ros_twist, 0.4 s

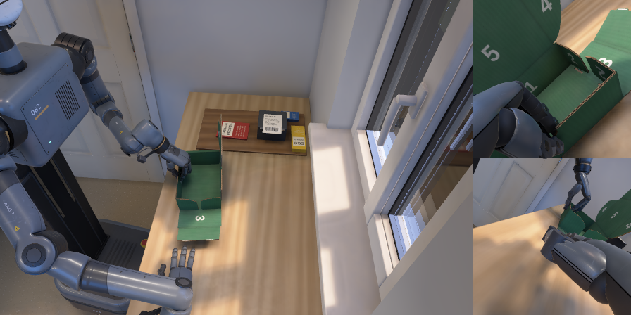R 540 -250 822, -8 24 -97, -25 93 26, 41, tips 62 91 68, 34 145 94, 6 153 101, -22 144 97. L 413 117 878, -5 -2 -100, -99 -14 5, 0, tips 17 -39 124, 24 -53 125, 6 -51 123, -13 -49 121. Base. Camera 818 -642 1896, -16 65 -74, 97 24 0

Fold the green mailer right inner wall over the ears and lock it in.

right_twist: {linear: {x: -0.001, y: 0.024, z: -0.016}, angular: {x: 0.01, y: 0.00, z: 0.02}}
right_gripper: {position: 0.042}
right_thumb: {thumb_x: 0.001, thumb_y: -0.001, thumb_z: 0.000}
right_index: {index_x: 0.000, index_y: 0.000, index_z: 0.000}
right_middle: {middle_x: 0.000, middle_y: 0.000, middle_z: 0.000}
right_ring: {ring_x: 0.000, ring_y: 0.000, ring_z: 0.000}
left_twist: {linear: {x: -0.002, y: -0.001, z: -0.002}, angular: {x: 0.00, y: 0.00, z: 0.00}}
left_gripper: {position: 0.000}
left_thumb: {thumb_x: 0.000, thumb_y: 0.000, thumb_z: 0.000}
left_index: {index_x: 0.000, index_y: 0.000, index_z: 0.000}
left_middle: {middle_x: 0.000, middle_y: 0.000, middle_z: 0.000}
left_ring: {ring_x: 0.000, ring_y: 0.000, ring_z: 0.000}
cmd_vel: {linear: {x: 0.000, y: 0.000}, angular: {z: 0.000}}
